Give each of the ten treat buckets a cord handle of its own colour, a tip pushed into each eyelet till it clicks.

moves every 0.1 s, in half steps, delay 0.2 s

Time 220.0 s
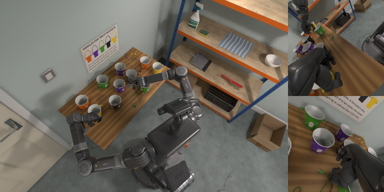C559 R497805456495600498451500587012t518528606i518566608m506544574r490540566l478539559e589741444 L432798364504600496422500437012t517472607i518434607m506457574r490460566l479462559e437770286

R500592502500502500500e486548496
R502602502e486550494
R502598500e484552492
R502580500e490544492
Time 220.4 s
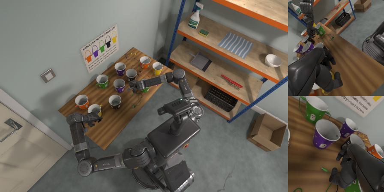C559 R497820456496600498452500588012t518528606i518566608m506544574r490540566l478539559e587748444 L432798364504600496422500437012t517472607i518434607m506457574r490460566l479462559e437770286

R504564500
R502540500
R502526498
R502516500
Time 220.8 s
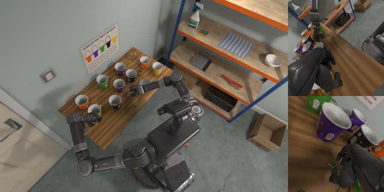C559 R497835456496600498452500588012t518528606i518566608m506544574r490540566l478539559e585757443 L432798364504600496422500437012t517472607i518434607m506457574r490460566l479462559e437770286

R504510500
hold
R502500500
hold
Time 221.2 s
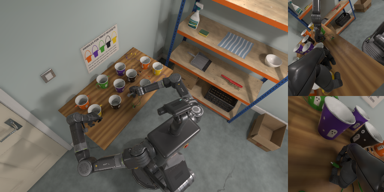C559 R497839456496600498452500588012t518528606i518566608m506544574r490540566l478539559e584760442 L432798364504600496422500437012t517472607i518434607m506457574r490460566l479462559e437770286

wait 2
Rt500505500i500495499
hold
Ri501495500
Ri501495500
Rt500501500i501495500
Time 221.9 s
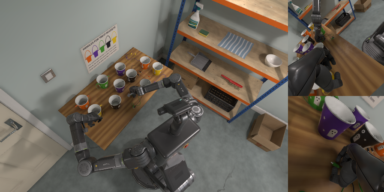C559 R497839456496600498452500588007t518531606i518563608m507544574r490540566l478539559e584760442 L432798364504600496422500437012t517472607i518434607m506457574r490460566l479462559e437770286

Rt500501500i500495500
Rt500503500i500495500
Rt500503500i500495500
Rt499500500i500499500
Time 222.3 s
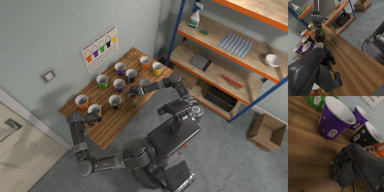C559 R497839456496600498452500588001t518534606i519556608m507544574r490540566l478539559e584760442 L432798364504600496422500437012t517472607i518434607m506457574r490460566l479462559e437770286

Rt500501499i500498498m500500499r500500499
Rt501503498i501496497m500500497r500500497l501500497
Rt501503498
Rt501504498m500500497r500500497
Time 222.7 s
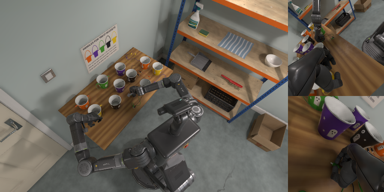C559 R497839456496600498452500588000t517534607i519555608m507544574r490540566l478539559e584760442 L432798364504600496422500437012t517472607i518434607m506457574r490460566l479462559e437770286

Rt500504498i501496498m500500497r500500497l501501498
Rm500500497l500501498
Rm500500497r500500497l500500498
Rm500500497r500500497l500500498
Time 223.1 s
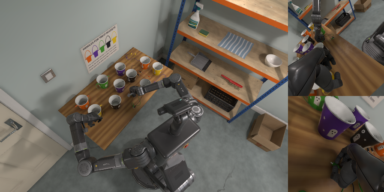C559 R497839456496600498452500588000t518535606i519555608m507544569r490540562l479540555e584760442 L432798364504600496422500437012t517472607i518434607m506457574r490460566l479462559e437770286

Rt500505498i500494497m500500497r500501498l500501498
R502496498t501510496i502490495
R502494498t502514493i503487492r500501499
R502488500i501487491m500501498r500501498l500501499
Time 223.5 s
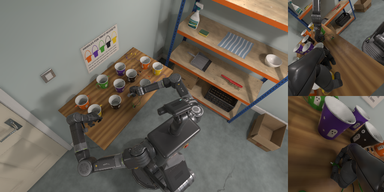C559 R497839456496600498452500588000t518535606i519555608m507544566r490540559l479540553e584760442 L432798364504600496422500437012t517472607i518434607m506457574r490460566l479462559e437770286

R502484500500500502500t502515492i499486490
R500474498500498502500l500501499
R500466498502496502500r499501499
R496456496504494502500e502474504
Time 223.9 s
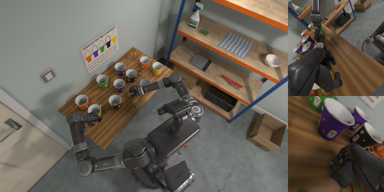C559 R497837456495600498452500588000t518535606i520554609m507545564r490541557l478542552e584759442 L432798364504600496422500437012t517472607i518434607m506457574r490460566l479462559e437770286

R496452494504492504500e506470506
R494448494506490504500
R494446494506488504500
R492440494506488504500
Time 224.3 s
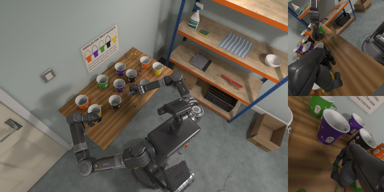C559 R495829455493600500448496585000t518535607i519554609m507545563r490542557l478542551e586753443 L432798364504600496422500437012t517472607i518434607m506457574r490460566l479462559e437770286

R494442494506488504500
R494444494508486506500
R494446494508486506500e514470504
R494444496508484506500
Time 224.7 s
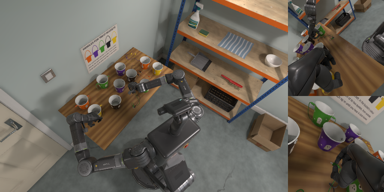C559 R494819455491600503442492581000t518535607i519554609m507545563r490542557l478542551e588750444 L432798364504600496422500437012t517472607i518434607m506457574r490460566l479462559e437770286

R494444496508484506500
R494446496510482508500
R496448496510482508500
R496448496510482508500
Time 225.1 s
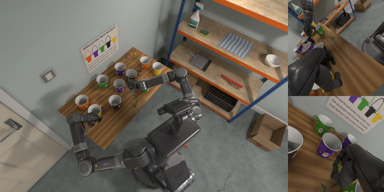C559 R492808454487599508434485574000t518535607i519554609m507545563r490542557l478542551e591744445 L432798364504600496422500437012t517472607i518434607m506457574r490460566l479462559e437770286

R496448496510482506500e518474502
R496448498510482506500e514472500
R496452496508482506500e516476500
R496456496506486506500
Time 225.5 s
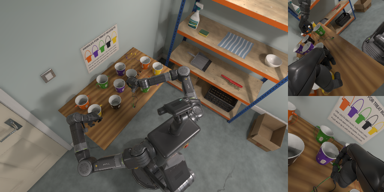C559 R490798453480597513427477564000t518535607i519554609m507545563r490542557l478542551e594740445 L432798364504600496422500437012t517472607i518434607m506457574r490460566l479462559e437770286

R498466498506488506500
R500474498506492504500
R500482498504494502500
hold
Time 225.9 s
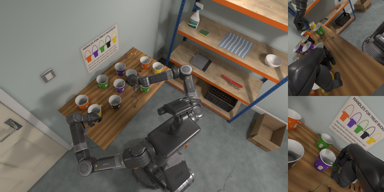C559 R489790453476596516422471555000t518535607i519554609m507545563r490542557l478542551e597736445 L432798364504600496422500437012t517472607i518434607m506457574r490460566l479462559e437770286

R502494500
hold
hold
hold
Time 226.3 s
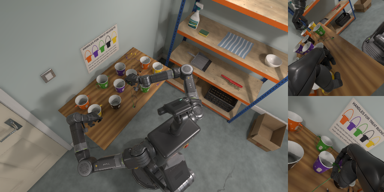C559 R488788453474595517420469552000t518535607i519554609m507545563r490542557l478542551e597736445 L432798364504600496422500437012t517472607i518434607m506457574r490460566l479462559e437770286

hold
hold
hold
hold
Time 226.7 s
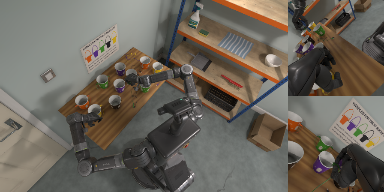C559 R488788453474595517420469552000t518535607i519554609m507545563r490542557l478542551e598735445 L432798364504600496422500437012t517472607i518434607m506457574r490460566l479462559e437770286

hold
hold
hold
hold
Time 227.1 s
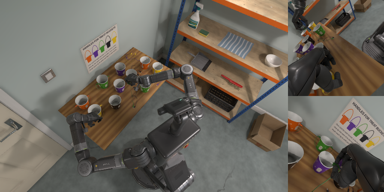C559 R488788453474595517420469552000t518535607i519554609m507545563r490542557l478542551e598735445 L432798364504600496422500437012t517472607i518434607m506457574r490460566l479462559e437770286

hold
hold
hold
hold
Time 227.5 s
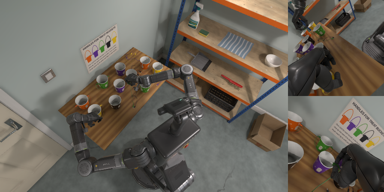C559 R488788453474595517420469552000t518535607i519554609m507545563r490542557l478542551e598735445 L432798364504600496422500437012t517472607i518434607m506457574r490460566l479462559e437770286

hold
hold
hold
hold
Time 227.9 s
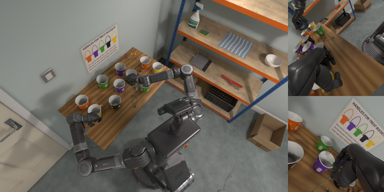C559 R488788453474595517420469552000t518535607i519554609m507545563r490542557l478542551e598735445 L432798364504600496422500437012t517472607i518434607m506457574r490460566l479462559e437770286

hold
hold
R504494500
R504490500
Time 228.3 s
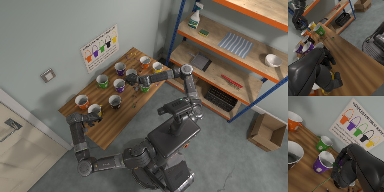C559 R488788453474595517420469552000t518535607i519554609m507545563r490542557l478542551e598735445 L432798364504600496422500437012t517472607i518434607m506457574r490460566l479462559e437770286

R504480500
R504474498
R504466498
R504460498
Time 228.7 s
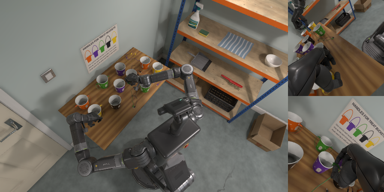C559 R488786453474595517420469552000t518536607i519554609m507545563r490542557l478542551e598735445 L432798364504600496422500437012t517472607i518434607m506457574r490460566l479462559e437770286

R504456498e502472494
R504454498e504470496 Le500500500
R504454498e506474496
R504456498e504478496
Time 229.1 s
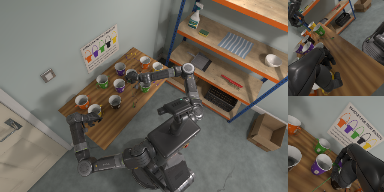C559 R489779453474595517420469552000t518536607i519554609m507545563r490542557l478542551e599731445 L432798364504600496422500437012t517472607i518434607m506457574r490460566l479462559e437770286

R504456500e506478496
R506460500e506480496
R506464498e504482496
R506466498e506482496
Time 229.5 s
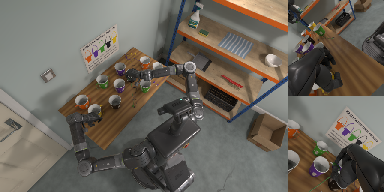C559 R489771452474595517420469552000t518536607i519554609m507545563r490542557l478542551e599726444 L432798364504600496422500437012t517472607i518434607m506457574r490460566l479462559e437770286

R504470498
R504476498
R504478498
R506478498
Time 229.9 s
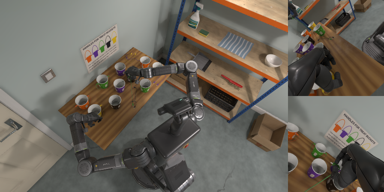C559 R489764452474595517420469552000t518536607i519554609m507545563r490542557l478542551e600722443 L432798364504600496422500437012t517472607i518434607m506457574r490460566l479462559e437770286

R506480498
R506478498
R504478498
R504478498
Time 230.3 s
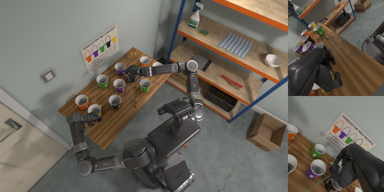C559 R490760452474595517420469552000t518536607i519554609m507545563r490542557l478542551e601721442 L432798364504600496422500437012t517472607i518434607m506457574r490460566l479462559e437770286

R506478498
R506478498
R506480498
R504480498
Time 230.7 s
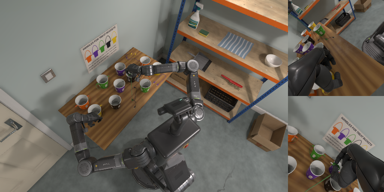C559 R490756451474595517420469552000t518536607i519554609m507545563r490542557l478542551e601719442 L432798364504600496422500437012t517472607i518434607m506457574r490460566l479462559e437770286

R504482498
R504484498
R504490500
R504492500
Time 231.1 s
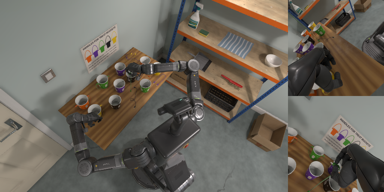C559 R490753451474595517420469552000t518536607i519554609m507545563r490542557l478542551e601718441 L432798364504600496422500437012t517472607i518434607m506457574r490460566l479462559e437770286

hold
R504496500
hold
hold
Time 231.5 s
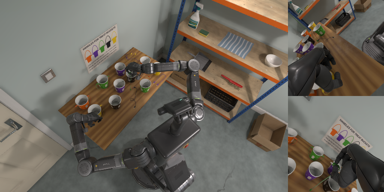C559 R491752451474595517420469552000t518536607i519554609m507545563r490542557l478542551e601717441 L432798364504600496422500437012t517472607i518434607m506457574r490460566l479462559e437770286

hold
hold
R504498500
hold
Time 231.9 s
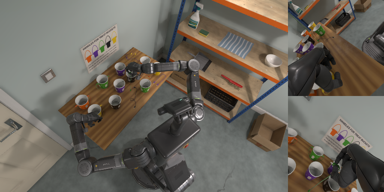C559 R491751451474595517420469552000t518536607i519554609m507545563r490542557l478542551e601717441 L432798364504600496422500437012t517472607i518434607m506457574r490460566l479462559e437770286

hold
R504498500
hold
hold
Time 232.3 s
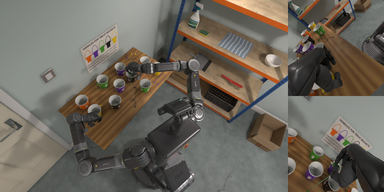C559 R491752451474595517420469552000t518536607i519554609m507545563r490542557l478542551e601717441 L432798364504600496422500437012t517472607i518434607m506457574r490460566l479462559e437770286

Rt501514492i503485489m500500499r500501499l500500499
hold
hold
hold
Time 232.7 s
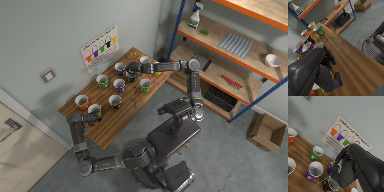C559 R491752451474595517420469552000t518536607i519554609m507545563r490543556l478542551e602717441 L432798364504600496422500437012t517472607i518434607m506457574r490460566l479462559e437770286

hold
hold
hold
Rt502513494
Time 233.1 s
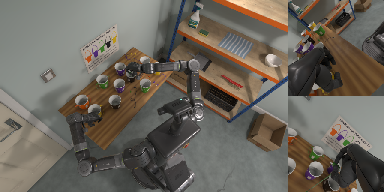C559 R491752451474595517420469552000t518536606i519554609m507545562r490543556l478542551e602717441 L432798364504600496422500437012t517472607i518434607m506457574r490460566l479462559e437770286

hold
hold
hold
hold
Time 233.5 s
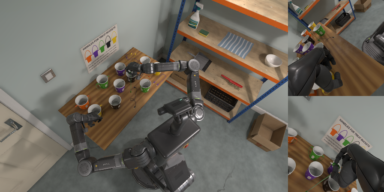C559 R491752451474595517420469552000t518536606i519554609m507545562r490543556l478542551e602717441 L432798364504600496422500437012t517472607i518434607m506457574r490460566l479462559e437770286

hold
hold
hold
hold
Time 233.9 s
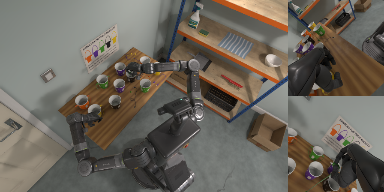C559 R491752451474595517420469552000t518536606i519554609m507545562r490543556l478542551e602717441 L432798364504600496422500437012t517472607i518434607m506457574r490460566l479462559e437770286

hold
R504498492e500494498
R504498482e500488496
R503496468t502512495i503484488
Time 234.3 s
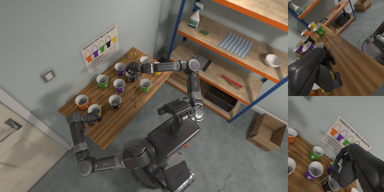C559 R491752451474595517420469552000t518536606i519554609m507545562r490543556l478542551e602717441 L432798364504600496422500437012t517472607i518434607m506457574r490460566l479462559e437770286

R503498456
R505498440
R505498428
R505498422
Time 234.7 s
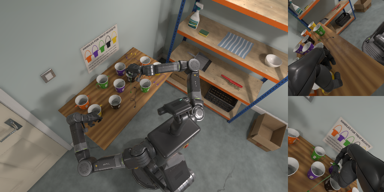C559 R491751446474595517421469552000t518536606i519554609m507545562r490543556l478542551e601715441 L432798364504600496422500437012t517472607i518434607m506457574r490460566l479462559e437770286

R503498420
R501498418e470474487
R499498418
R493498420
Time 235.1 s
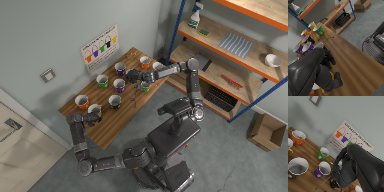C559 R491752431474595517420469552000t518536606i519554609m507545562r490543556l478542551e598713439 L432798364504600496422500437012t517472607i518434607m506457574r490460566l479462559e437770286

R485498422
R477498424
R471498424
R467498427e431478467
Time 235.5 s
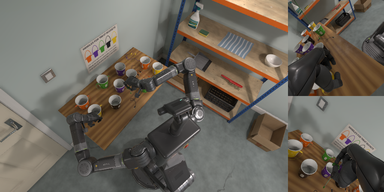C559 R489751415474595517421469552000t518536606i519554609m507545562r490543556l478542551e589708436 L432798364504600496422500437012t517472607i518434607m506457574r490460566l479462559e437770286

R463498427e429478461
R463498429e429482459
R463498429e431486457
R463498429
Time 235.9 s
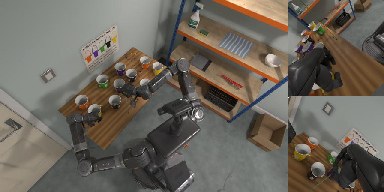C559 R481752399474595517420469552000t518536606i519554609m507545562r490543556l478542551e572703428 L432798364504600496422500437012t517472607i518434607m506457574r490460566l479462559e437770286

R463498429
R463498433
R467500437
R473506446e453496455
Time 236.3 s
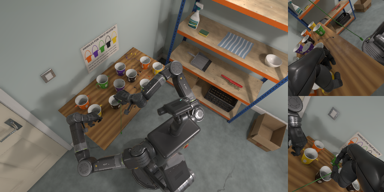C559 R473752385475595517420469552000t518535607i519554609m507545562r490543556l478542551e559702419 L432798364504600496422500437012t517472607i518434607m506457574r490460566l479462559e437770286

R479510458
R488514472
R494516482
R500520492
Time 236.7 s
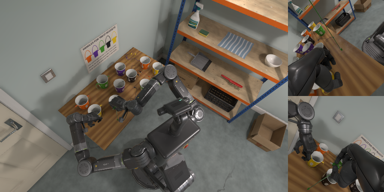C559 R467753375475595517420469552000t518535607i519554609m507545562r490543556l478542551e553701413 L432798364504600496422500437012t517472607i518434607m506457574r490460566l479462559e437770286

R502524496e484526504
R502524500e484534510
R502522500e486532510
R504516500e492520506
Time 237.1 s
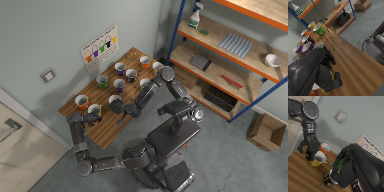C559 R466758373474595517420469552000t518535607i519554609m507545562r490543556l478542551e549706412 L432798364504600496422500437012t517472607i518434607m506457574r490460566l479462559e437770286

R504512500
R502508502
R500504502
R496502508
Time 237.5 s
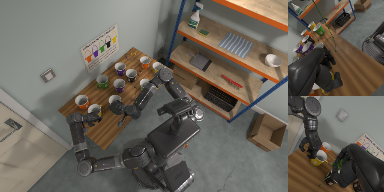C559 R466761373474595517420469552000t518535607i519554609m507545562r490543556l478542551e548709413 L432798364504600496422500437012t517472607i518434607m506457574r490460566l479462559e437770286

R492500514e496522510
R486500520e494532514
R482502524e496530514
R479502530
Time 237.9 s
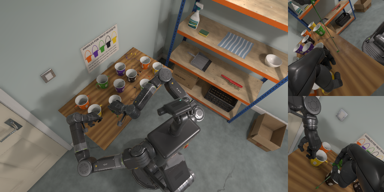C559 R464762375474595517420469552000t518535607i519554609m507545562r490543556l478542551e547713415 L432798364504600496422500437012t517472607i518434607m506457574r490460566l479462559e437770286

R477504532
R477502534
R477502534e496528510
R475502534e494538512
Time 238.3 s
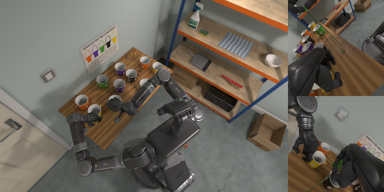C559 R460763380475595517420469552000t518535607i519554609m507545562r490543556l478542551e547715417 L432798364504600496422500437012t517472607i518434607m506457574r490460566l479462559e437770286

R475504534500500502500
R475506536
R475506536
R473506538500498500500
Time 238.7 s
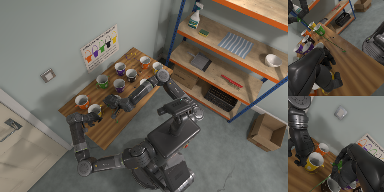C559 R455764387474595517420469552000t518535607i519554609m507545562r490543556l478542551e547721419 L432798364504600496422500437012t517472607i518434607m506457574r490460566l479462559e437770286

R471508539500496500500
R471512541500492500500
R469514543500488498500
R467516547498484496500
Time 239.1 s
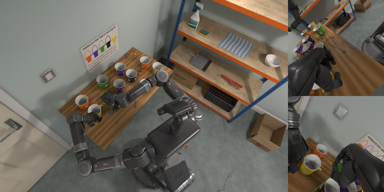C559 R448766395475595516420470551000t518535607i519554609m507545562r490543556l478542551e547724420 L432798364504600496422500437012t517472607i518434607m506457574r490460566l479462559e437770286

R467520547498480496500e500522506
R467524547498476496500e498522504
R469526547498474496500
R475530544498474496500 L506498502
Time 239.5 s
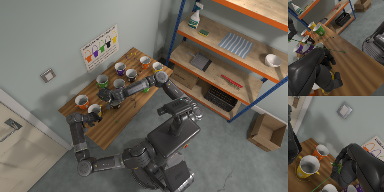C559 R441771405476596512413473541000t518535607i519554609m507545562r490543556l478542550e547730422 L432798364504600496422500437012t517472607i518434607m506457574r490460566l479462559e437770286

R485534542498476494500 L510498506
R497540540498476494500 L522500516
R507544538498476496500 L536502527
R517548536498478496500 L555506543
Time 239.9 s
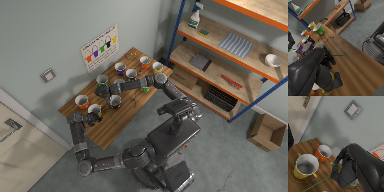C559 R436777412478597508407477527000t518535607i519554609m507545562r490543556l478542550e546735422 L432798365504600496422500437012t517472607i518434607m506457574r490460566l479462559e437770286

R523548532498480496500 L567508553
R524542526498484496500t501513494i504485487 L577512559
R522536520500486498500 L579514563
R516524514500490498500 L573514557
